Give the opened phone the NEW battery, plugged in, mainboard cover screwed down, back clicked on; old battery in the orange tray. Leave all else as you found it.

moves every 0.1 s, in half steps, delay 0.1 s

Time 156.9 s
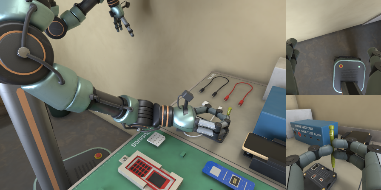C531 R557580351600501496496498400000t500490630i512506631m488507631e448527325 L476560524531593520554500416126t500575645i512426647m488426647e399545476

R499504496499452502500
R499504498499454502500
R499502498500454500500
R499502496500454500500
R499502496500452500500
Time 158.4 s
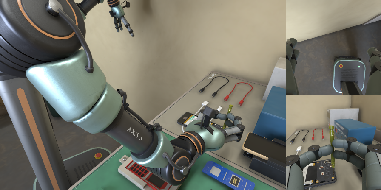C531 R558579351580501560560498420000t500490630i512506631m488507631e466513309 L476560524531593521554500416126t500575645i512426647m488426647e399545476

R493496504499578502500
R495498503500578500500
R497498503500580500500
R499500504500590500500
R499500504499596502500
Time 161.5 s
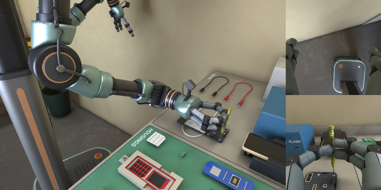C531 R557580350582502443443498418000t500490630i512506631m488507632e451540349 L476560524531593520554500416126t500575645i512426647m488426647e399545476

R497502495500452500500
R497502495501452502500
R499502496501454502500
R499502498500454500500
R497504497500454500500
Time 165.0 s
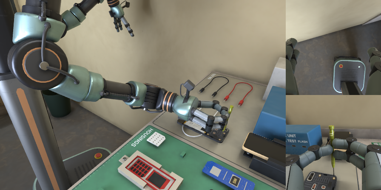C531 R557578350586502449449499414000t500490630i512506631m488507631e448536340 L476560524531593520554500416126t500575645i512426647m488426647e399545476

R498502499500522500500
R497500497500508500500
hold
hold
R500500500
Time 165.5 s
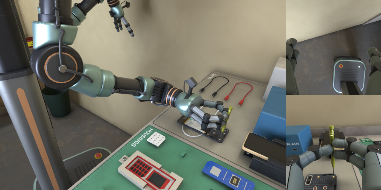C531 R557579350577503436436499423000t500490630i512506631m488507631e452541350 L476560524531593520554500416126t500575645i512426647m488426647e399545476

R500502500
R500502500
R498504499
R498504499
R498504499
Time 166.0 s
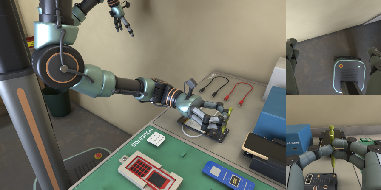C531 R557580350577503436436498423000t500490630i512506631m488507631e452541351 L476560524531593520554500416126t500575645i512426647m488426647e399545476

R498502499
hold
hold
R496502499500482500500
R496502499500464500500
R495502496500454500500
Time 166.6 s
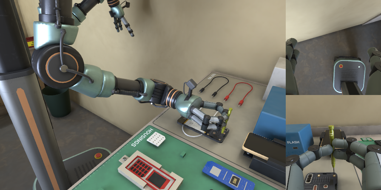C531 R557580350580502440440498420000t500490630i512506631m488507632e451540349 L476560524531593520554500416126t500575645i512426647m488426647e399545476

R495502495502454501500
R497502495502452501500
R497502497499452502500
R497504497499452502500
R497504497500454500500
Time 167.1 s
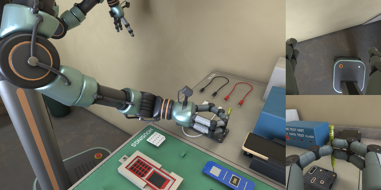C531 R557580350597502476476499403000t500490630i512506631m488507632e447531331 L476560524531593520554500416126t500575645i512426647m488426647e399545476

R497504495500454500500
R499504496499454502500
R499504496499454502500
R499504498499454502500
R499502498499452502500
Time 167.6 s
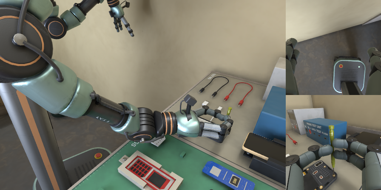C531 R557580351599502516516499401000t500490630i512506631m488507631e452521317 L476560524531593520554500416126t500575645i512426647m488426647e399545476

R499502496500454500500
R499502496500454500500
R499502498499454502500
R501502498499452502500
R501502498499456502500
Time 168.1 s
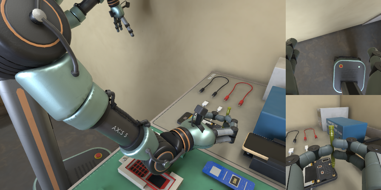C531 R557580351584502554554499416000t500490630i512506631m488507632e463515310 L476560524531593520554500416126t500575645i512426647m488426647e399545476

R501498498498472501500
R498494499
R498490499500498500500
R498486501501504498500
R498488501501530498500
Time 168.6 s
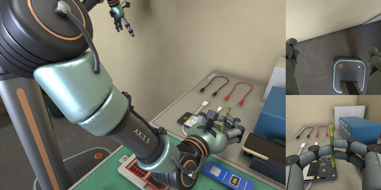C531 R557580351571503570570499429000t500490630i512506631m488507631e469514310 L476560524531593520554500416126t500575645i512426647m488426647e399545476

R495492503501556498500
R493496504500572500500
R493496504500576500500
R495498503500576500500
R499498502500580500500
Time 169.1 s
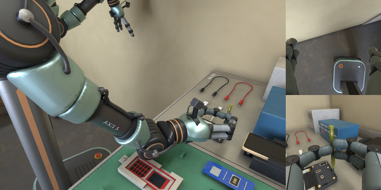C531 R557578351595502531531499405000t500490630i512506631m488507632e456516311 L476560524531593521554500416126t500575645i512426647m488426647e399545476

R499498502500590500500
R499500504499596502500
R498502506499598502500
R501502504499596502500
R499502504499578502500
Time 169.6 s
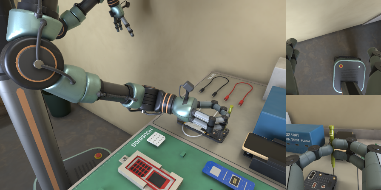C531 R557578350588502453453500412000t500490630i512506631m488507632e448537341 L476560524531593521554500416126t500575645i512426647m488426647e399545476

R499502502499556502500
R499502498499532502500
R499498498
hold
hold
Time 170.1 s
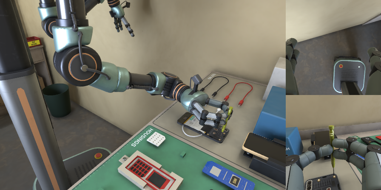C531 R557579350560503420420498440000t500490630i512506631m488507632e460544359 L476560524531593520554500416126t500575645i512426647m488426647e399545476

R498500499
R498504499
R498504499
R499504498t500516491m500481482
R499504498
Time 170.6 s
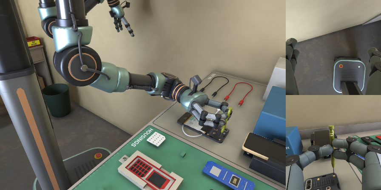C531 R557580350560503420420498440000t500490630i512506631m488507632e460544360 L476560524531593520554500416126t500575645i512426647m488426647e399545476

R498504499
hold
hold
hold
R496502499500482500500
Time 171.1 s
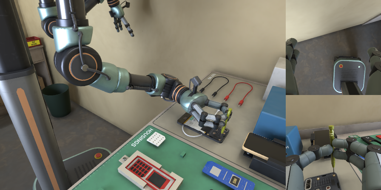C531 R557580350560503420420498440000t500490630i512506631m488507632e460544360 L476560524531593520554500416126t500575645i512426647m488426647e399545476

R496502499500464500500
R495502496502456501500
R495502496502454501500
R497502497500454500500
R497502497500454500500
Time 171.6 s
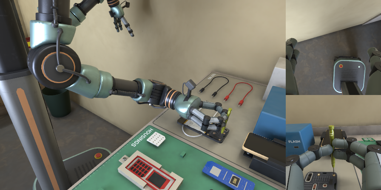C531 R557580350582503443443499418000t500490630i512506631m488507632e451540349 L476560524531593520554500416126t500575645i512426647m488426647e399545476

R497502497500454500500
R497502497500454500500
R497502497499452502500
R497502497499452502500
R499504496499452502500
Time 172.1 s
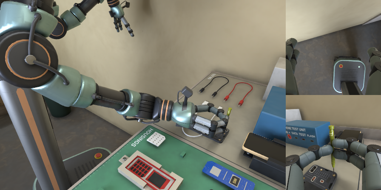C531 R557580350598503480480498402000t500490630i512506631m488507632e446531331 L476560524531593520554500416126t500575645i512426647m488426647e399545476

R499504496500452500500
R497504497500454500500
R497502497499454502500
R499502498499454502500
R499502496499454502500
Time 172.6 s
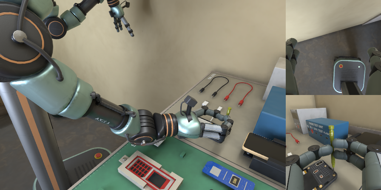C531 R557580351598502520520498402000t500490630i512506631m488507631e452521317 L476560524531593520554500416126t500575645i512426647m488426647e399545476

R499502496500452500500
R499502498500454500500
R499502498499454502500
R499502498499454502500
R499502498499454502500
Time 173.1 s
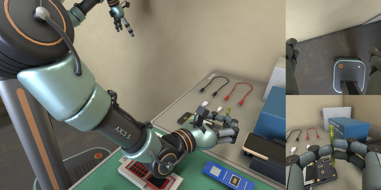C531 R557580351582502558558499418000t500490630i512506631m488507631e463515310 L476560524531593520554500416126t500575645i512426647m488426647e399545476

R499502498498454499500
R501502498498452499500
R500502500499456502500
R500498500499472502500
R500494500
